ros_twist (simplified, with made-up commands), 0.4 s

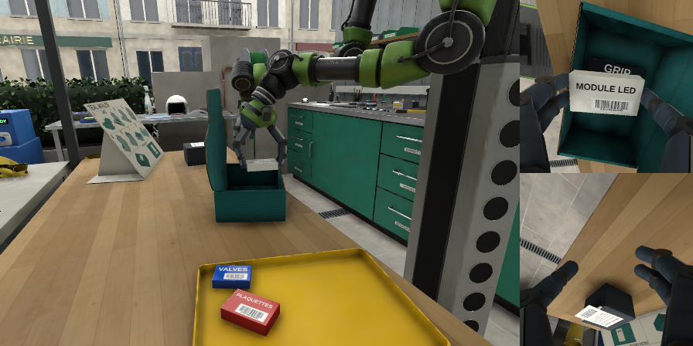R 486 -335 123, 14 -13 -98, 50 87 -4, 65, tips 0 -42 146, 12 41 147, -12 40 146. L 452 30 125, -2 15 -99, 99 11 0, 74, tips 0 45 145, 12 -46 146, -12 -46 147. Base. Camera 491 754 316, -5 -96 -29, -100 5 -2

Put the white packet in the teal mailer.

right_twist: {linear: {x: 0.000, y: -0.001, z: 0.000}, angular: {x: 0.00, y: 0.00, z: 0.00}}
right_gripper: {position: 0.065}
right_thumb: {thumb_x: 0.000, thumb_y: 0.000, thumb_z: 0.000}
right_index: {index_x: 0.000, index_y: 0.000, index_z: 0.000}
right_middle: {middle_x: 0.000, middle_y: 0.000, middle_z: 0.000}
left_twist: {linear: {x: 0.039, y: -0.203, z: -0.051}, angular: {x: 0.00, y: 0.00, z: -0.27}}
left_gripper: {position: 0.059}
left_thumb: {thumb_x: 0.000, thumb_y: 0.000, thumb_z: 0.000}
left_index: {index_x: 0.000, index_y: 0.000, index_z: 0.000}
left_middle: {middle_x: 0.000, middle_y: 0.000, middle_z: 0.000}
cmd_vel: {linear: {x: 0.000, y: 0.000}, angular: {z: 0.000}}
